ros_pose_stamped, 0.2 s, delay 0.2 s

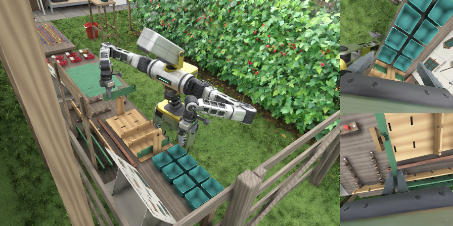R 312 -284 224, 0 -1 -100, 21 98 -1, 7. L 291 330 245, 0 0 -100, 100 10 0, 110. Base. Camera 1059 843 1105, -61 -50 -61, -66 75 4
right_pose: {position: {x: 0.3123, y: -0.2844, z: 0.2244}, orientation: {x: 0.104, y: 0.995, z: -0.003, w: 0.003}}
right_gripper: {position: 0.0074}
left_pose: {position: {x: 0.2905, y: 0.3302, z: 0.2451}, orientation: {x: 0.672, y: 0.740, z: -0.001, w: 0.002}}
left_gripper: {position: 0.1100}
base: {forward: 0.0000, left: 0.0000, turn_left: 0.000}

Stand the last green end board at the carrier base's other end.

right_pose: {position: {x: 0.3115, y: -0.2846, z: 0.1239}, orientation: {x: 0.104, y: 0.995, z: -0.002, w: 0.003}}
right_gripper: {position: 0.0004}
left_pose: {position: {x: 0.2904, y: 0.3302, z: 0.2452}, orientation: {x: 0.672, y: 0.740, z: -0.001, w: 0.002}}
base: {forward: -0.0001, left: 0.0000, turn_left: 0.000}
